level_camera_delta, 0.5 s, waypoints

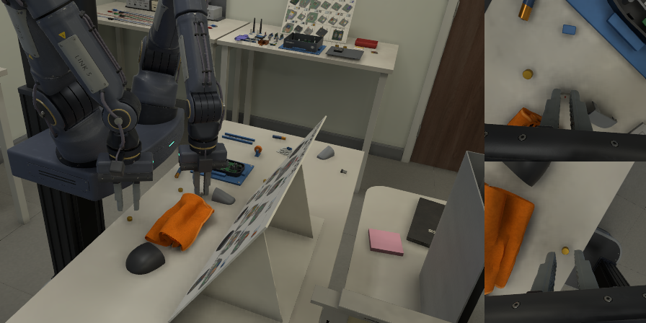R -212 565 772, 0 100 0, -99 0 -16, 24. L -59 596 895, 0 100 0, 97 0 25, 12. Base. Camera 1413, 4 49 87, 100 -7 0

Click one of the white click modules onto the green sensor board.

R500500501 L526445536500525500488 B500500500
